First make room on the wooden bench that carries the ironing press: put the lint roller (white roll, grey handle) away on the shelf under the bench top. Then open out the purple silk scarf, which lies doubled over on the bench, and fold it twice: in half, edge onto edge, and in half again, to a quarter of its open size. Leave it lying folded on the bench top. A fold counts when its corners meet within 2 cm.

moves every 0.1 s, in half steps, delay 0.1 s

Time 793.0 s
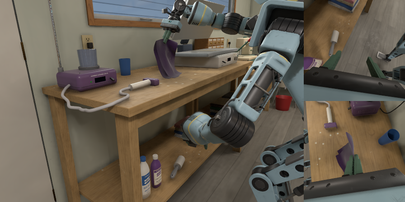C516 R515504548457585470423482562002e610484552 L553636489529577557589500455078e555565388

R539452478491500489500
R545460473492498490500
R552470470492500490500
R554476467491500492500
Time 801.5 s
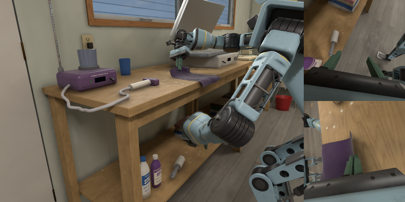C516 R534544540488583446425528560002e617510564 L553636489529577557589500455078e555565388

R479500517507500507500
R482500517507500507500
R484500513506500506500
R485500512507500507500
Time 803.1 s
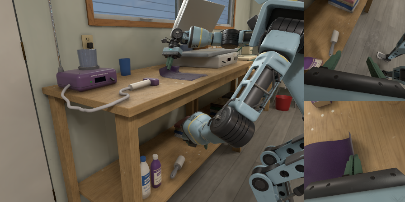C516 R519544552469587461422501563002e611504557 L553636489529577557589500455078e555565388

hold
hold
hold
R507480493501500503500
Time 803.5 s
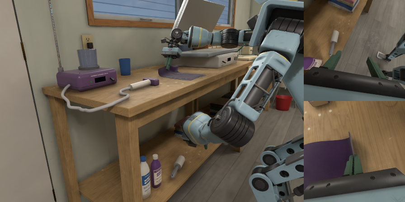C516 R518544553468587462422498563002e610504556 L553636489529577557589500455078e555565388

R517458485503500507500
R528452480508500510500
R533456476508500513500
R536464471512500515500
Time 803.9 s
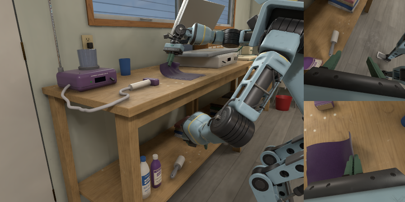C516 R521537550464587465422493563002e617504565 L553636489529577557589500455078e555565388

R538470468513500516500
R541478468513500516500
R543484469512498518500
R543494469513498516500
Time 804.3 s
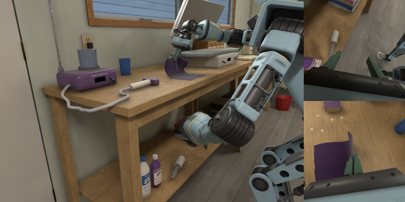C516 R531530543452584475425475562002e630504578 L553636489529577557589500455078e555565388

R543502469513500516500
R541512468513500516500
R543522469513498516500
R540528469512498515500
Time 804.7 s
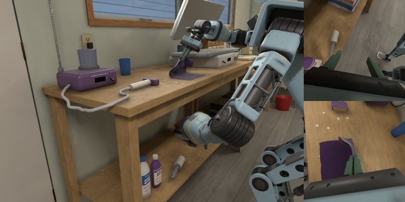C516 R540531537441579483429460558002e638507583 L553636489529577557589500455078e555565388

R538530473511500512500e526512515
R535532473508500510500
R534532475507500507500
R530534477504500505500
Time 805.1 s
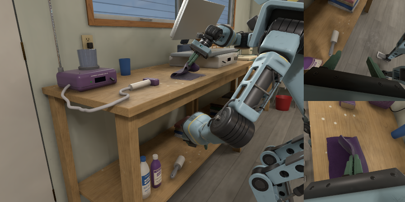C516 R547537531435575488433450555002e642509586 L553636489529577557589500455078e555566388

R526534479502500504500
R525534478503500502500
R522528481
R512518489
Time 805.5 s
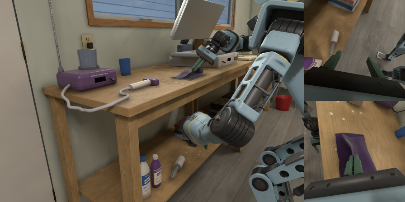C516 R554544526432573490435446553002e644514586 L553636489529577557589500455078e554566388

R505506496
hold
R500500500
hold
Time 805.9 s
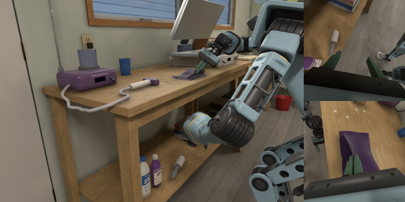C516 R555547525432573491435446553002e645516586 L553636489529577557589500455078e554566388

hold
R500506500
R500510500
R500512500
R499510502
R499510502
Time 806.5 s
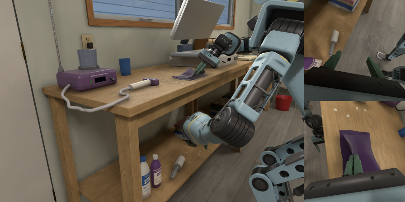C516 R555548525432573491435446553002e645517586 L553636489529577557589500455078e554566388

R500512500
R500500500
hold
hold
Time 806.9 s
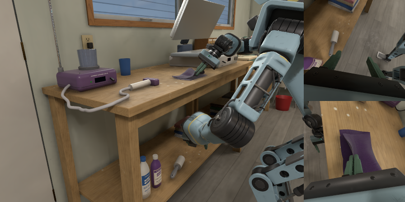C516 R555549525432572491435446553002e645517586 L553636489529577557589500455078e554566388

hold
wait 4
R498502499502498501500
R498504496
R496502492
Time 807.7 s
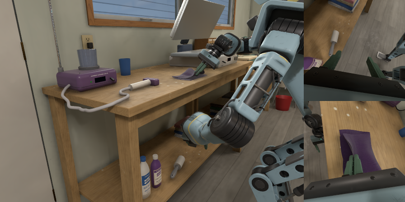C516 R555549525432573491435445553002e645517586 L553636489529577557589500455078e554566388

R493502488
R493504486
R493504486
R493502486
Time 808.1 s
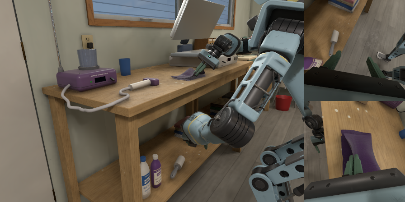C516 R554549523432572491435445552002e643518585 L553636489529577557589500455078e554566388

R491502484
R493504486
R497504491
hold
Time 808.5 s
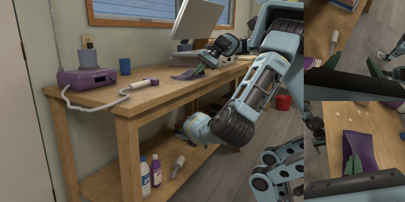C516 R553549520432572491435445552002e640518583 L553636489529577557589500455078e554566388

hold
hold
R494482501497500498500 L525498485505506496500
R491462506496500495500 L549496470509512494500
R484452513494502494500 L567494458511516491500
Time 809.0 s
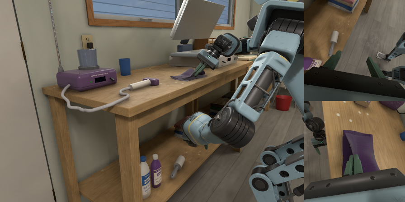C516 R552548520432573490434446553002e640517583 L554636488531576557588500453078e555565386

R480454518493502493500 L575492454512520489500
R474454524492502490500 L577488451514522490500
R470456526492502490500 L575480449514524490500
R467460531491504489500 L567464447510528492500
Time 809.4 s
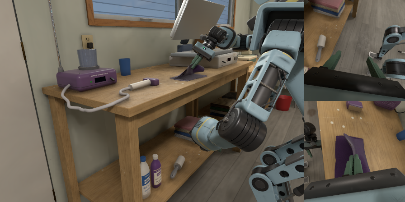C516 R548538524436576487432453556002e637511583 L570634479543568559581499441078e558563377

R465466534491504489500 L559448448507530493500
R460474538489504488500 L547434452505530496500
R457484539489504488500 L539424454504532498500
R456494540489504488500 L530416455501532498500
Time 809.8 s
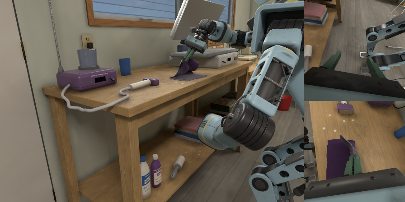C516 R540531531443581483430463561002e634506581 L583623468558563552567500425078e557556369

R456502540489502488500 L522414457500530500500
R456510540488502489500 L517412461499530502500
R457514539490504491500 L513410463499532502500
R461520536492504490500 L507408464499530502500
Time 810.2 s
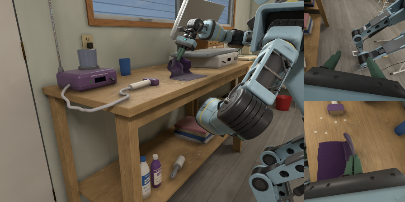C516 R531530539451584477428476565002e628505576 L588605458568563538548501412078e551545364

R463522533494502491500 L504406466498530503500
R468526529494502494500 L500404471498532503500
R469530528495502497500 L496404478499532504500
R473532525495500497500 L488404485499532504500
